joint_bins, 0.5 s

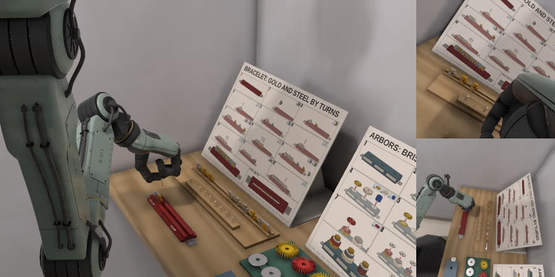R joints -63 2 118 -38 -98 55, 384 339 74, 8 0 -100, 99 -7 8, 0, tips 22 47 128, 25 63 130, 8 53 82, -14 50 74. Torso joints 650. Camera -12 -724 756, 39 80 -45, 89 -45 -2

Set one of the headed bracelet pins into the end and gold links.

125 127 129 127 126 130 1 128 128 128 128 128 128 128 128 128 128 128 128 128
